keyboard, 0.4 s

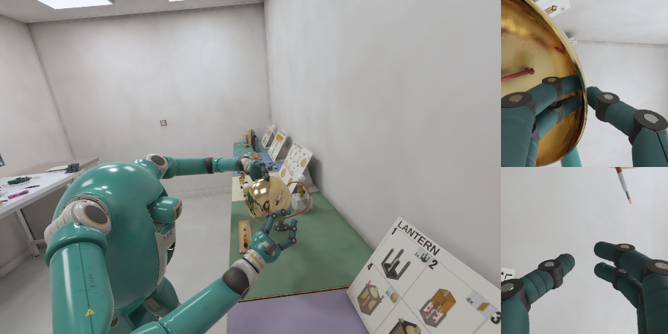R 81 362 594, 69 -35 63, -59 -78 22, 18, tips 0 -18 145, 12 17 146, -12 17 146. L 33 295 770, 37 0 -93, 0 -100 0, 1, tips 0 7 144, 12 -11 146, -12 -11 146. Base. Camera 643, -3 30 95, 100 10 0

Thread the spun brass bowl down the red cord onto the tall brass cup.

R> a8 f2 w14 k5 q8 l13 L> x1
